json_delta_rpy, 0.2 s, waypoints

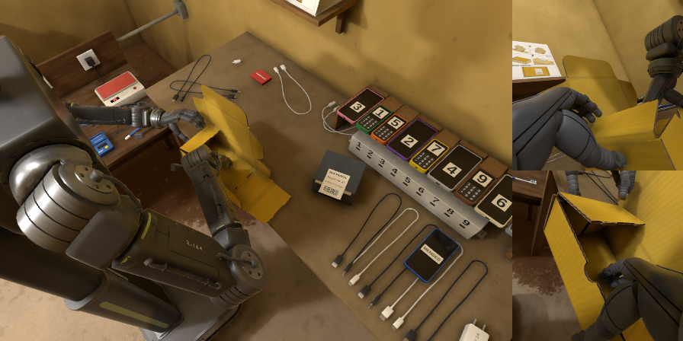R 336 -29 871, -13 -7 -99, 78 60 -14, 81, tips 13 -7 103, 18 89 104, 4 90 104, -10 90 102, -23 88 86. L 369 109 934, 32 -78 -54, -55 31 -77, 57, tips 18 -1 104, 18 -70 106, 3 -70 106, -11 -70 102, -23 -69 93. Base. Camera 167 -533 1668, 29 46 -84, 77 -64 -9

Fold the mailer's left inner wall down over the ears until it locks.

{"right": {"position": {"x": -6.0, "y": -0.7, "z": -16.1}, "rotation": {"roll": -1.5, "pitch": 4.1, "yaw": 0.7}, "thumb": {"thumb_x": -0.1, "thumb_y": 0.0, "thumb_z": 0.0}, "index": {"index_x": 0.1, "index_y": 0.0, "index_z": 0.0}, "middle": {"middle_x": 7.5, "middle_y": -3.2, "middle_z": 4.0}, "ring": {"ring_x": 0.1, "ring_y": 0.3, "ring_z": -0.1}, "little": {"little_x": 0.1, "little_y": 0.2, "little_z": 0.0}}, "left": {"position": {"x": -4.8, "y": -6.2, "z": 1.7}, "rotation": {"roll": 5.0, "pitch": -6.1, "yaw": -9.8}, "grip": 0.51, "thumb": {"thumb_x": 10.6, "thumb_y": -8.4, "thumb_z": -1.1}, "index": {"index_x": 0.0, "index_y": -0.1, "index_z": 0.0}, "ring": {"ring_x": 0.0, "ring_y": -0.2, "ring_z": 0.0}, "little": {"little_x": -0.7, "little_y": -2.7, "little_z": -1.0}}}
